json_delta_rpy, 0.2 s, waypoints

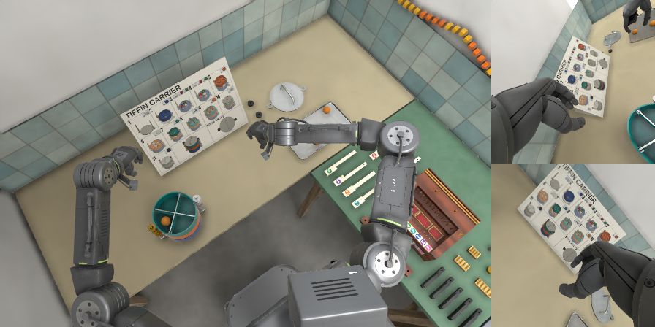R 570 -232 1005, 1 0 -100, 98 21 1, 23, tips 13 15 105, 13 64 105, 5 37 62, -8 34 55, -18 32 50. L 653 139 1133, 0 0 -100, -70 71 0, 24, tips 13 -21 104, 17 -57 105, 4 -58 105, -10 -58 102, -23 -60 92. Base. Camera 185 76 2026, 31 -21 -93, -57 -82 0

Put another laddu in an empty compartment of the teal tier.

{"right": {"position": {"x": 6.8, "y": -73.7, "z": 2.2}, "rotation": {"roll": 0.0, "pitch": 0.1, "yaw": 3.0}, "grip": 0.29, "thumb": {"thumb_x": 0.2, "thumb_y": 0.5, "thumb_z": 0.1}, "index": {"index_x": 0.0, "index_y": 0.1, "index_z": 0.0}, "middle": {"middle_x": 0.0, "middle_y": 0.1, "middle_z": -0.3}, "ring": {"ring_x": -0.4, "ring_y": 0.5, "ring_z": -0.8}, "little": {"little_x": 0.2, "little_y": 0.0, "little_z": 0.1}}, "left": {"position": {"x": -0.2, "y": 0.1, "z": -0.5}, "rotation": {"roll": 0.1, "pitch": 0.0, "yaw": 0.0}, "thumb": {"thumb_x": 0.0, "thumb_y": -0.1, "thumb_z": 0.0}, "middle": {"middle_x": 0.0, "middle_y": -0.1, "middle_z": 0.0}, "ring": {"ring_x": 0.0, "ring_y": 0.1, "ring_z": 0.2}, "little": {"little_x": -0.2, "little_y": 0.6, "little_z": 0.0}}, "base": {"forward": 0.0, "left": 0.1, "turn_left": 0.0}}
